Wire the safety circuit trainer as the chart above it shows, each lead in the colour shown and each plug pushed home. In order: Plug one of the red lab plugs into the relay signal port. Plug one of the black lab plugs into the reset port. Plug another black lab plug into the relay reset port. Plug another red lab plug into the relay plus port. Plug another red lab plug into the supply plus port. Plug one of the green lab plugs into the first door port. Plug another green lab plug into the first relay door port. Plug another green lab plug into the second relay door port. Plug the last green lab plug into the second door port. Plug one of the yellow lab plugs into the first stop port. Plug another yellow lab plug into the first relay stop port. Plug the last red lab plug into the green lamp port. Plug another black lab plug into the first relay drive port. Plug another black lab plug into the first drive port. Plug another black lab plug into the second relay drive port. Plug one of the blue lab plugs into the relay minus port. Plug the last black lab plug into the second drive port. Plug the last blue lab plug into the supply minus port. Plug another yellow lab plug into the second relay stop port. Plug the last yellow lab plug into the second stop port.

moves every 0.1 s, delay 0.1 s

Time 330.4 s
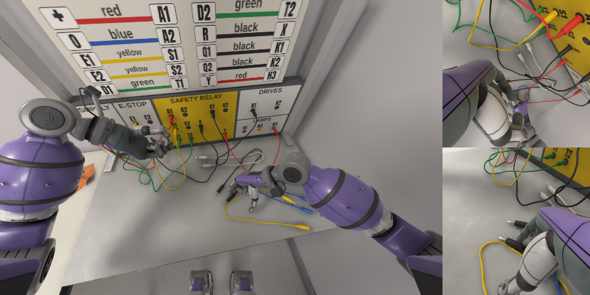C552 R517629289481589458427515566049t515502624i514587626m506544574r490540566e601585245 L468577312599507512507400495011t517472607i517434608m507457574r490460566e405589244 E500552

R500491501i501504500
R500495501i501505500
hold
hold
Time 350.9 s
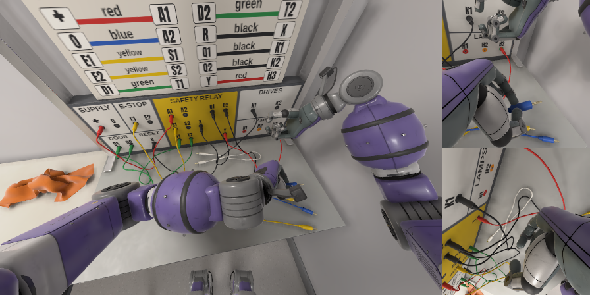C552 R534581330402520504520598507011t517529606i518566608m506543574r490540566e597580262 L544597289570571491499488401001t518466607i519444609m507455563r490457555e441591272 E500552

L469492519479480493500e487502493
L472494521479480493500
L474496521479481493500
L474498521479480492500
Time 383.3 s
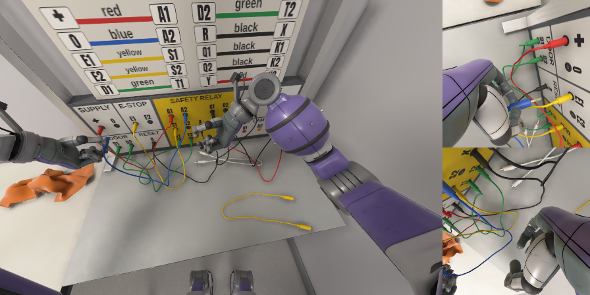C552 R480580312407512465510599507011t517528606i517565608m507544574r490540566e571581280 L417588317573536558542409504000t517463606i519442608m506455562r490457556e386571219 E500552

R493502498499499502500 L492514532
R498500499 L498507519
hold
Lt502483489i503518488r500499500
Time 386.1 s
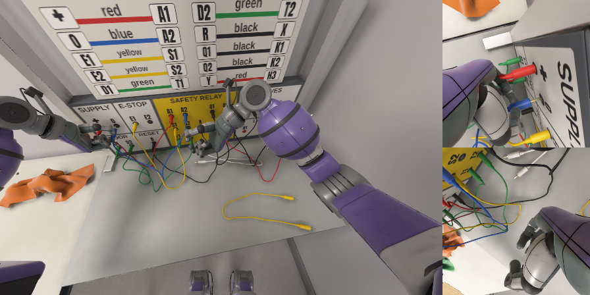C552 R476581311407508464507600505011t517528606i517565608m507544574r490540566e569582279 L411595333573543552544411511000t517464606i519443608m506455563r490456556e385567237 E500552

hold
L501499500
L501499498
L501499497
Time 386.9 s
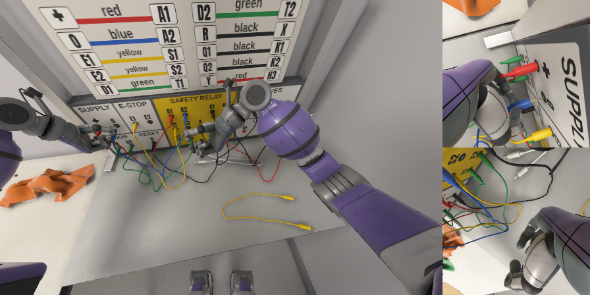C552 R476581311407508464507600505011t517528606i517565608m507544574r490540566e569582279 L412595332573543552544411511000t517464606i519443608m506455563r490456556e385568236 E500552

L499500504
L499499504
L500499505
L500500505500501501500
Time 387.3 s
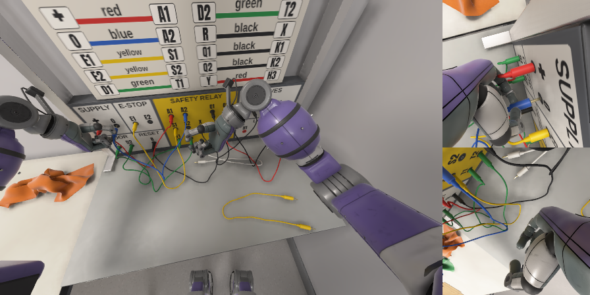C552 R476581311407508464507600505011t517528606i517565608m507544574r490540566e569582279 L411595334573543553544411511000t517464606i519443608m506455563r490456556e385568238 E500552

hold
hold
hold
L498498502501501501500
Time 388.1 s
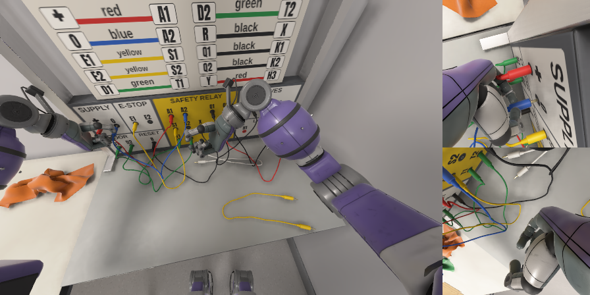C552 R476581311407508464507600505011t517528606i517565608m507544574r490540566e569582279 L411595335573543553545411510000t517464606i519443608m506455563r490456556e385568238 E500552

L499498507
L499498507
L499498507
L498498508
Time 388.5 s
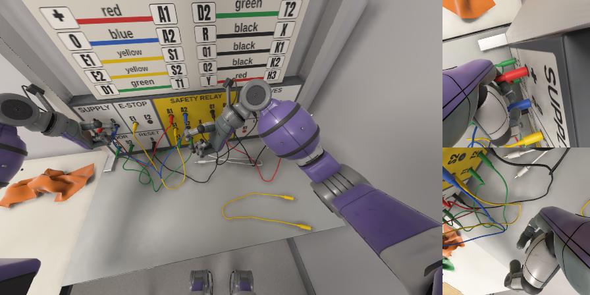C552 R476581311407508464507600505011t517528606i517565608m507544574r490540566e569582280 L410595336573543553545411511000t517464606i519443608m506455563r490456556e386568239 E500552

L498498509
L498498510
L498498511
L499498510
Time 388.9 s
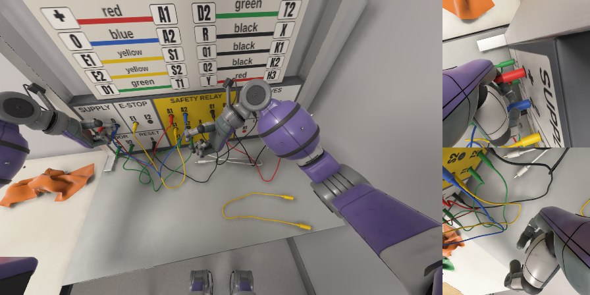C552 R476581311407508464507600505011t517528606i517565608m507544574r490540566e568583280 L410595338573543554545411511000t516463606i519443608m506455563r490456556e386568242 E500552

L499498508
hold
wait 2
R499500501 L500499503i504520487
R500499501 L500498497t505487493i503513492m500501503r500502503
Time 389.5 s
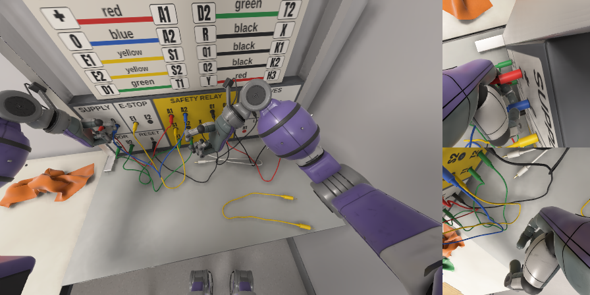C552 R476581311407508464507600505011t517528606i517565608m507544574r490540566e568583280 L410595338573543553545411511000t515463606i518443608m506455563r490456556e386568242 E500552

R504498501501502498500 L499495487t503499498i500501497m500502507r500503506
R510496500503503495500 L500490476t501507500i499492499m500503509r500504508
R517495499505505493500 L505487461500503501500t499509500i499492499m500500504r500502507
R520495500506506491500 L514488453500507501500i499492500m500500502r500500504
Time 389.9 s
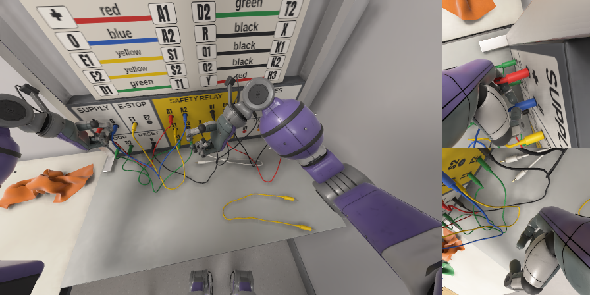C552 R478580310407512466511599506011t517528606i517565608m507544574r490540566e570581279 L410593332573543554545411510001t518465605i518440607m506457569r490460562e384566235 E500552

R521495502506506490500 L529497453499514500500t500503500i500497500m500500502r500499502
R519496503506505491500 L540503460500521500500i500500501m500500504
R518497503505504492500 L549508466500526501500i500501500
R516497502504504492500 L553510471501528502500i500501500
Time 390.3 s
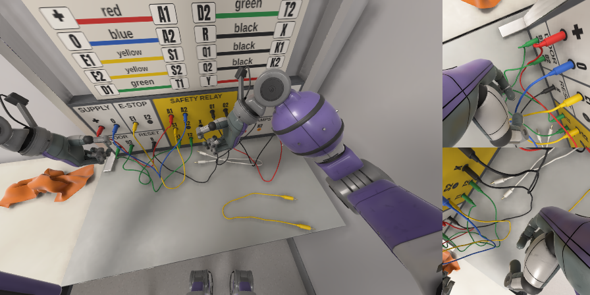C552 R486579312407527476525596514011t517528606i517565608m507544574r490540566e577578280 L421590314581543540547412501012t517472606i517433608m506457573r490460566e383567222 E500552

R514497502504504493500 L556512476501528503500
R513498503504503493500 L556513481502527503500e503504520
R512499503503502494500 L556513484503527504500e508511527
R511500503502502494500 L557513486504527505500e514519533
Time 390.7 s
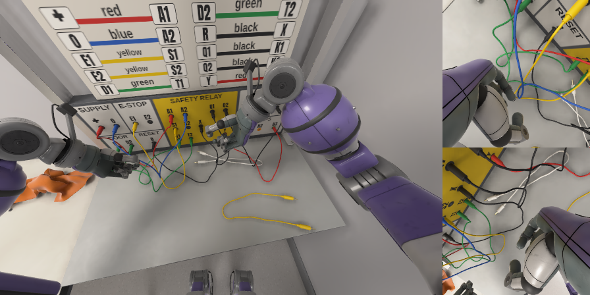C552 R493578313409539483536592518011t517528606i517565608m507544574r490540566e581574281 L445595302588546506547414480012t517472606i517434608m506457574r490460566e384568226 E500552

R510500503502502494500 L557512489506525506500e521525536
R510500504502502494500 L558512491509525507500e529529537
R510501504502502494500 L559512492511524508500
R509502505502502495500 L558512494513522508500
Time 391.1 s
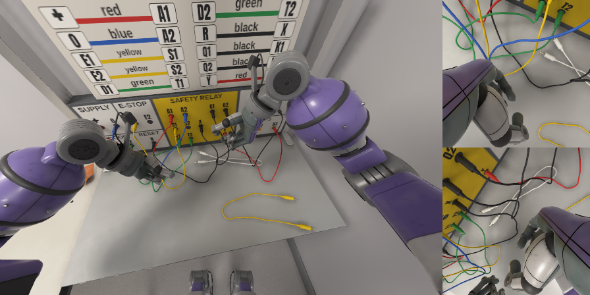C552 R498578315413548488545587520011t517528606i517565608m507544574r490540566e583571282 L472602295578557474540423451012t517472606i517434608m506457574r490460566e397581245 E500552

R508502505501501495500 L558512496515521507500
R508503505500501494500e506489504 L558511497517520506500
R508504506500500494500e507487505 L557511499520519505500
R507505507500500495500e505488504 L557512500521518504500
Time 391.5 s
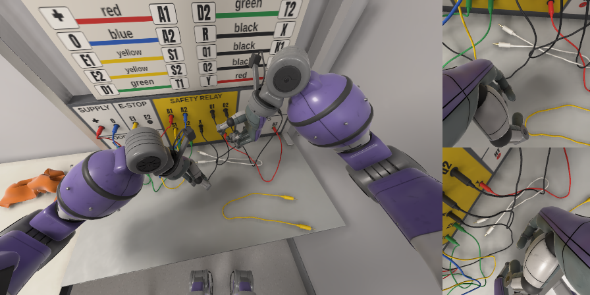C552 R502580317417555490553583520011t517528606i517565608m507544574r490540566e585567283 L497608293561572467528442424012t517472606i517434608m506457574r490460566e415590258 E500552

R507506507500500495500e503490504 L557513500521517502500
R506507508499500495500e502489505 L558514501522517501500
R505509509498499494500e501488506 L559517501522516500500
R505509511498498494500e498490506 L558519502521515498500
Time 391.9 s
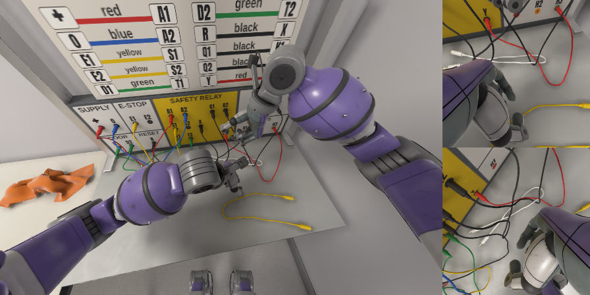C552 R505583320421561489558579519011t517528606i517565608m507544574r490540566e586564285 L518613294552582476509466406012t517472606i517434608m506457574r490460566e428593263 E500552

R505511512498498494500 L559524501519514496500
R504513512497498494500 L557526500515513496500e534508499
R503511511497498495500 L548524498511510497500e530505499
R503509509497499496500e496493505 L538521499507507497500e524504498
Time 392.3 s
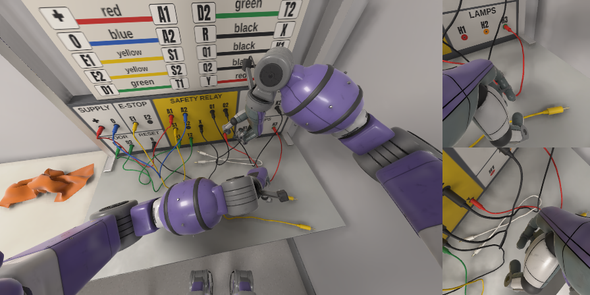C552 R507588325428567484565574518011t517528606i517565608m507544574r490540566e583561288 L547624295550586488485495401012t517472606i517434608m506457574r490460566e446597264 E500552

R502505505e500493503 L521513499503504497500
hold
hold
hold
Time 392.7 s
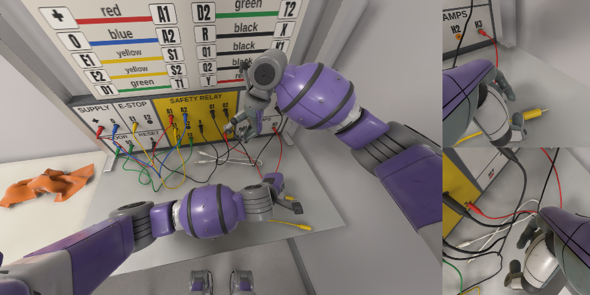C552 R508590327430569482567573517011t517528606i517565608m507544574r490540566e583559289 L554628294551585490479501402012t517472606i517434608m506457574r490460566e450598264 E500552

hold
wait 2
L499501501
hold
hold
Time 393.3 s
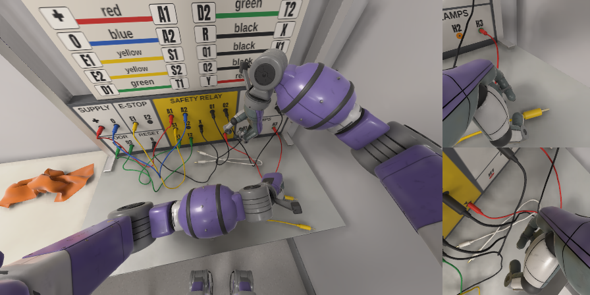C552 R508590327430569482567572517011t517528606i517565608m507544574r490540566e583559289 L554628295552585490480500402012t517472606i517434608m506457574r490460566e449598264 E500552

hold
L506505499500501500500
L512511499
L514515498500501500500
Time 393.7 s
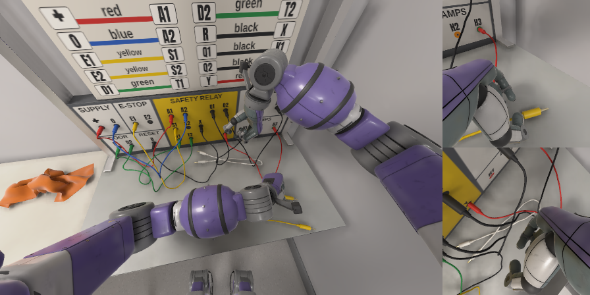C552 R508590327430569482567572517011t517528606i517565608m507544574r490540566e583559289 L557631294552585489479500402012t517472606i517434608m506457574r490460566e452598263 E500552

L512517498
L507516499
L503513499
L501508499
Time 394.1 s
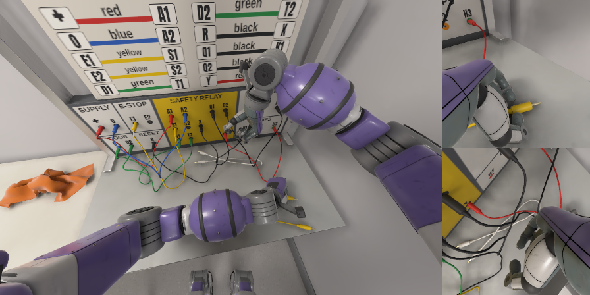C552 R508590327430569482567572517011t517528606i517565608m507544574r490540566e583559289 L560637294551585489478500402012t517472606i517434608m506457574r490460566e455599261 E500552

hold
hold
hold
Lt500496500i500504500
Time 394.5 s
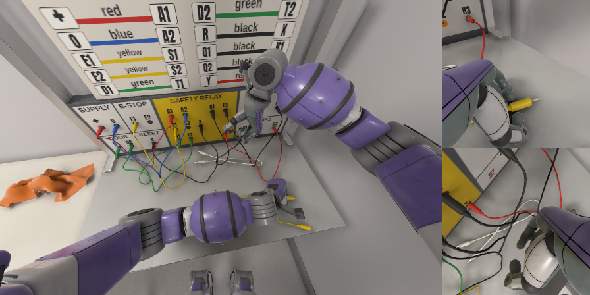C552 R508590327430569482567572517011t517528606i517565608m507544574r490540566e583559289 L560638294552585489478500402012t517472606i517434608m506457574r490460566e455599261 E500552

Li500505500
Lt500496500i501505500
Li501505500
Lt500498500i501505500
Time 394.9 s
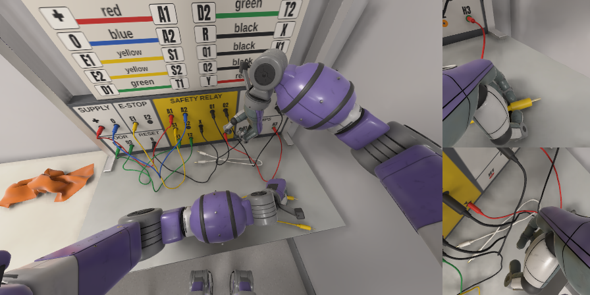C552 R508590327430569482567572517011t517528606i517565608m507544574r490540566e583559289 L560638294552585489479500402004t518468606i518440608m506457574r490460566e455599261 E500552

Lt500498500i500505500
Lt500499500i500501499
Lt500492496i501508495m500500498r500500498
Lt501484492i503515491m500500497r500500497
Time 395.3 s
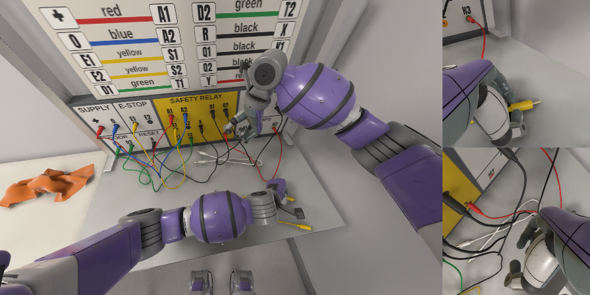C552 R508590327430569482567572517011t517528606i517565608m507544574r490540566e583559289 L560638294552585489479500402001t518466606i519443607m506457574r490460566e455599261 E500552

Lt502486493i503514492m500500497r500500497
Lt501491496i502510496m500500497r500500497
Lt501492496i502509496m500500497r500500497
Lm500500497r500500497
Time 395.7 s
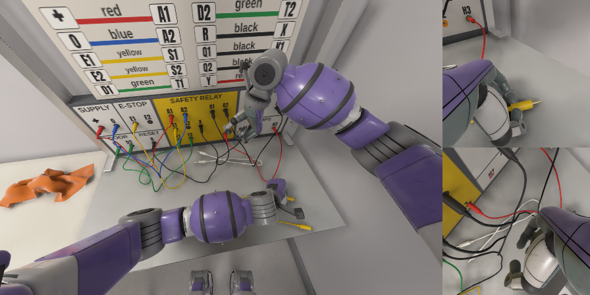C552 R508590327430569482567572517011t517528606i517565608m507544574r490540566e583559289 L560638294552585489479500402000t518466606i519444608m506457570r490460562e455599261 E500552

Li501509495m500500497r500499497
hold
L499497500m500500497r500499497
L495488501498499501500e497497507
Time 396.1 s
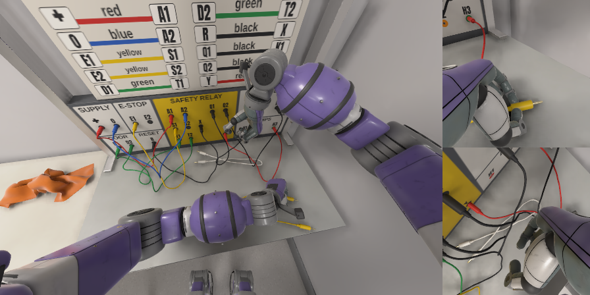C552 R508590327430569482567572517011t517528606i517565608m507544574r490540566e583559289 L560638294552585489479500402000t518466606i519444608m506457567r490459558e455599261 E500552

L491477502496496501500m500500497r500499498e495496509
L485468503493492500500t501491495m500499498e494496506
L478465504489488500500t501490495i502510494r500499499e493497504
L472467505485484499500t501488494i502512493m500499499e492499501
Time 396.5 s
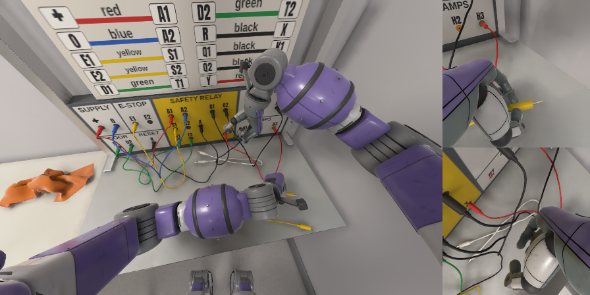C552 R508590327430569482567573517011t517528606i517565608m507544574r490540566e583559289 L553625295553584486490490401001t518466606i521444608m506456563r490457556e452598263 E500552

L468472505482481498500t501486492i500514491e492502498
L465477506481479497500t502484490i500516489e490503494
L463481506482479496500t503482489i504517488e489504492
L463484505482479495500t503481488i503518487e487504490
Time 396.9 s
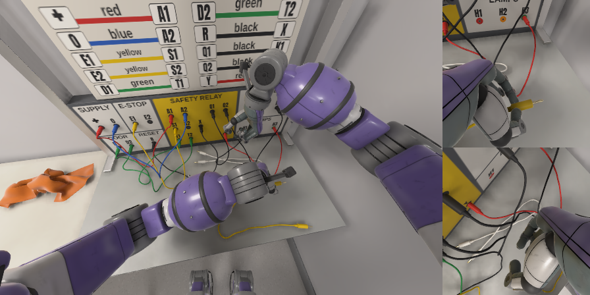C552 R508590327430569482567573517011t517528606i517565608m507544574r490540566e583559289 L539614297562576482517464408001t518465606i519444608m506455563r490457556e447599261 E500552

L461487505482479494500e480500495
L460487504483479493500e473498496
L458489504484480492500e473500490
L456490503484482491500e474503483
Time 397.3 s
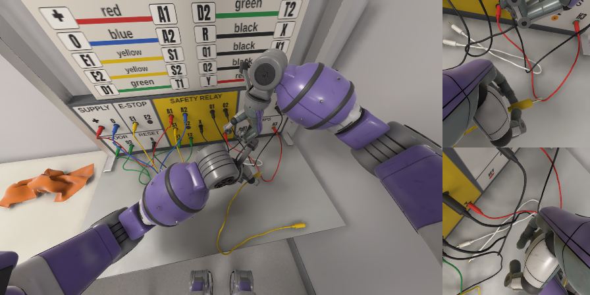C552 R508590327430569482567573517011t517528606i517565608m507544574r490540566e583559289 L525609299573566485536443426000t518465606i519444608m506455563r490457556e440599259 E500552

L454491502485482490500e473502479
L453492503486482490500
L454493505487482491500
L456495508488481491500
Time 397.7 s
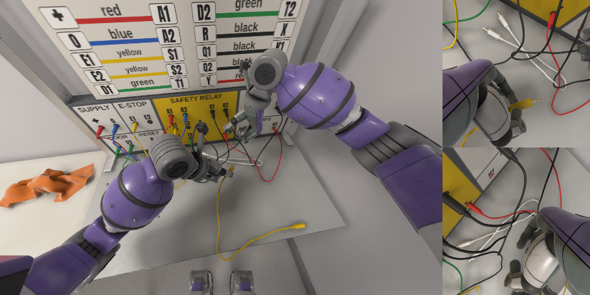C552 R508590327430569482567573517011t517528606i517565608m507544574r490540566e583559289 L503604301586551495543422455000t518465606i519444608m506455563r490457556e426600248 E500552

L458496512489479490500
L462497517491477490500t502483490i504517488
L467498521493475490500t502482489i504518487
L472499525495474490500
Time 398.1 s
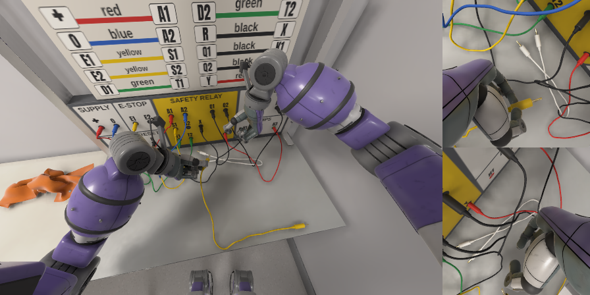C552 R508590327430569482567573517011t517528606i517565608m507544574r490540566e583559289 L488602307591539515542412478000t518465606i519444608m506455563r490457556e421600240 E500552

L477500528496473490500
L480502532497473491500
L482504535498474492500e523508501
L484507540499478493500
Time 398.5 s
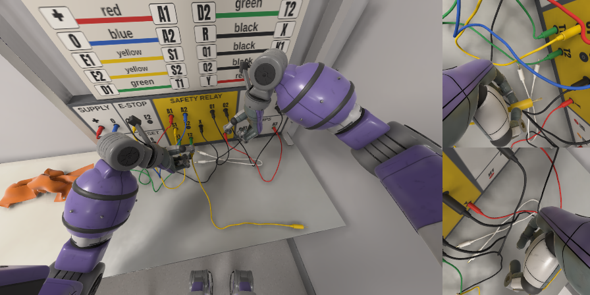C552 R508590327430569482567572517011t517528606i517565608m507544574r490540566e583559289 L477602323581527552532405500000t518465606i519444608m506455563r490457556e427603237 E500552

L487509542500485495500
L491510538
L495509529t502480488i504520487
L498505515
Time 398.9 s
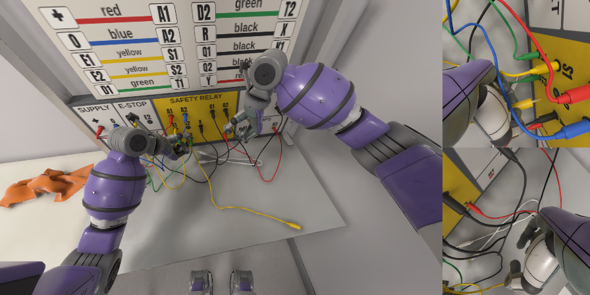C552 R508590327430569482567572517011t517528606i517565608m507544574r490540566e583559289 L472606338575524562527404505000t518465606i519444608m506455563r490457556e432603242 E500552

hold
L500500500500500501500
hold
hold
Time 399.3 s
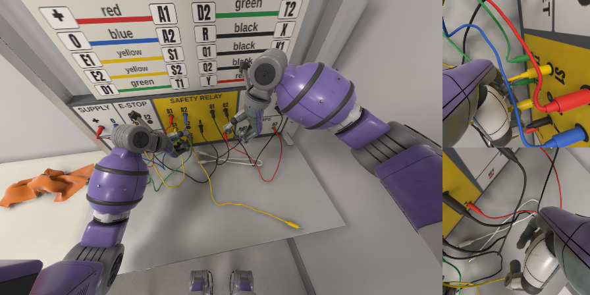C552 R508590327430569482567572517011t517528606i517565608m507544574r490540566e583559289 L472607340574524562527404504000t518465606i519444608m506455563r490457556e432603244 E500552

Lt502482490i504518488
L500500501500501500500t501486493i503514492m500499499r500499499
L500500502499503500500t501490495i502511494
L500500504498504500500
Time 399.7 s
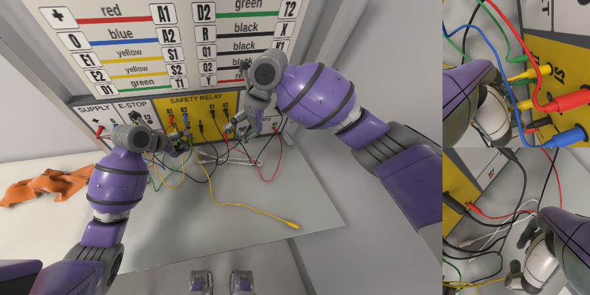C552 R508590327430569482567572517011t517528606i517565608m507544574r490540566e583559289 L472607340575524562527404504001t517465606i518444609m506455562r490456555e432603245 E500552

L500500505497504500500t501488494i502512493r500500501
L500501504497504500500t502486493i503514492m500500501
L499500504497505500500t502484491i501516490
L499500504497504500500t503482489i500517488
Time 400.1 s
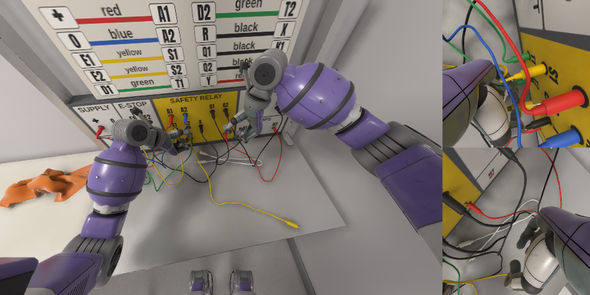C552 R508590327430569482567572517011t517528606i517565608m507544574r490540566e583559289 L472607342579526555527404506001t516465607i520444609m506454562r490456556e431601249 E500552

L499499505498502500500t503480488i503519487
L499500504499501500500t504478486i504520485
L499500505
L499500505
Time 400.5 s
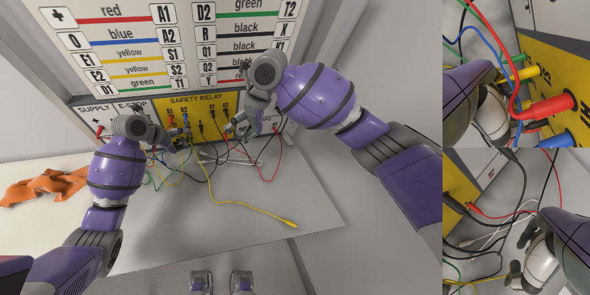C552 R508590327430569482567572517011t517528606i517565608m507544574r490540566e583559289 L471607343580527553527404508001t516465607i519444609m506454563r490456556e430600252 E500552

L500500505
L500500500
hold
hold
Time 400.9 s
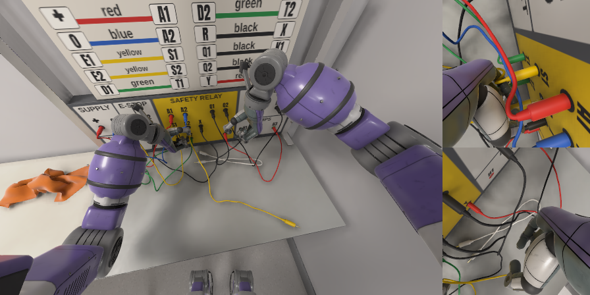C552 R508590327430569482567572517011t517528606i517565608m507544574r490540566e583559289 L472607344580527554527404507000t516465606i518444609m506454563r490456556e430600252 E500552

hold
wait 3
L500500499
L501500497
L501501497t504480487i505519486
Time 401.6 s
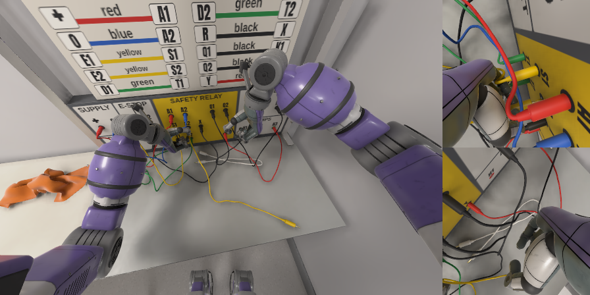C552 R508590327430569482567572517011t517528606i517565608m507544574r490540566e583559289 L472607343580527553527404508000t516465606i519444609m506454563r490456556e430600252 E500552

L501502499t503484491i503516490m500500499r500500499
L501502502t502489494i502512493
L500501503t502489495i502511494
L500500504
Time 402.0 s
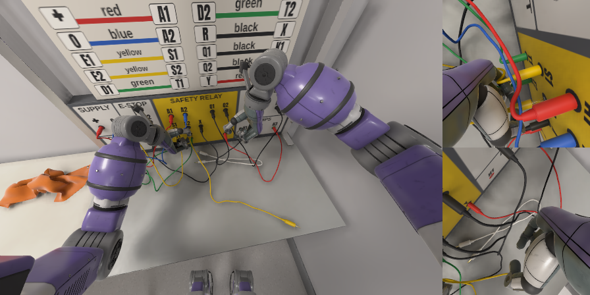C552 R508590327430569482567572517011t517528606i517565608m507544574r490540566e583559289 L472608343580527553527404508001t516465607i522445609m506454562r490456555e431600251 E500552

L499500505r500500501
L499500505
L499499505t504486493i499513492m500500501
L500500500t504485491i499514490
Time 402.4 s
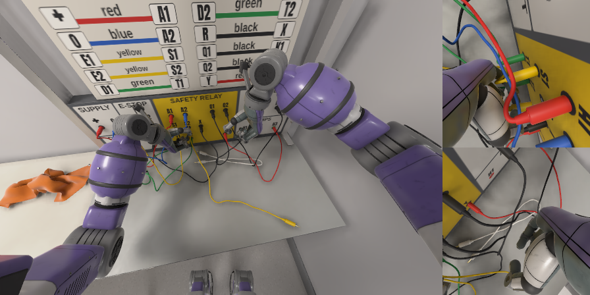C552 R508590327430569482567572517011t517528606i517565608m507544574r490540566e583559289 L472608344580527553527404508001t515465607i522445609m506454562r490456556e431600253 E500552

Lt505484491i501516490
hold
hold
hold
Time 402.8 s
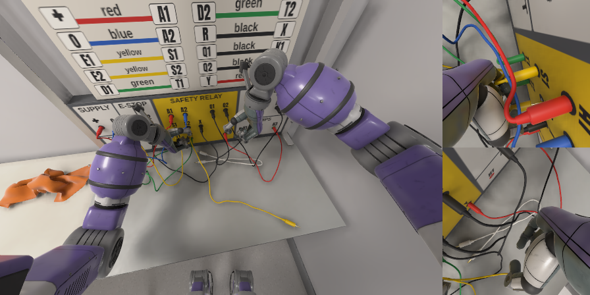C552 R508590327430569482567572517011t517528606i517565608m507544574r490540566e583559289 L472608344580527553527404508001t515465607i518445609m506454563r490456556e431600252 E500552

hold
Lt503486492i503513491
L500499501t503488494i502511493
L499498502
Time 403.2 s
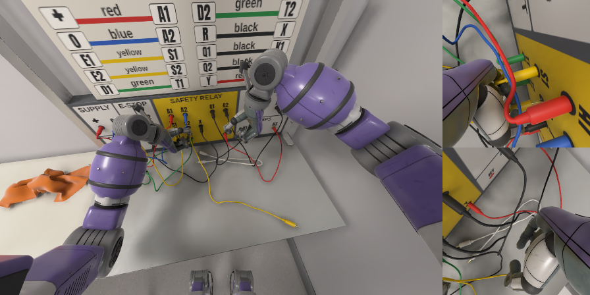C552 R508590327430569482567572517011t517528606i517565608m507544574r490540566e583559289 L472608344580527553527404508001t516465607i518445609m506454563r490456556e431600252 E500552

L498498503t503487493i501513492
L497496505501497500500t503485491i497515489
L498497504502494499500t504483490i499518487
L499499502503491498500t504486492i503515490m500500499
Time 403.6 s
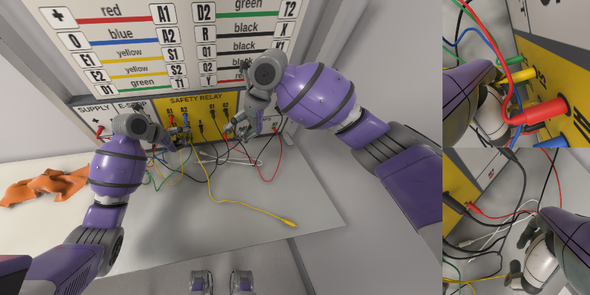C552 R508590327430569482567572517011t517528606i517565608m507544574r490540566e583559289 L471607345579527556527404508001t515465606i518444609m506454563r490456556e431600252 E500552

L500500502504488498500t504487493i503514491
L500500503504487498500t504485492i503516490
L499500505503488499500t504483491i503518488m500500501
L498500506t505481489i504519486
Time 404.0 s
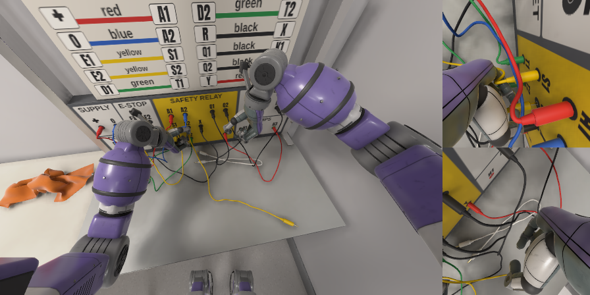C552 R508590327430569482567573517011t517528606i517565608m507544574r490540566e583559289 L471607346569521569522403507001t515465606i519444610m506454562r490456556e436603247 E500552

L498500507501498500500t505479487i504521484
L498499508t506478486i505522483
L498499509i505522483
L498500510t506479487
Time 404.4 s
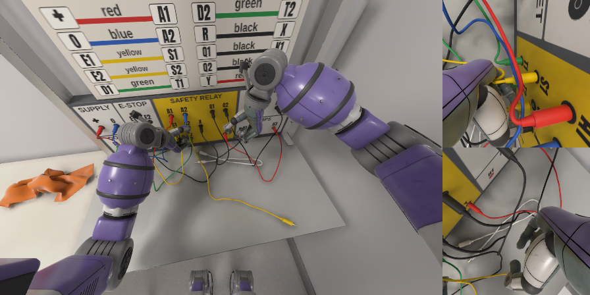C552 R508590327430569482567572517011t517528606i517565608m507544574r490540566e583559289 L470607348566520572522403507000t514464606i518444610m506454563r490456556e437603248 E500552

L498500510
hold
hold
hold
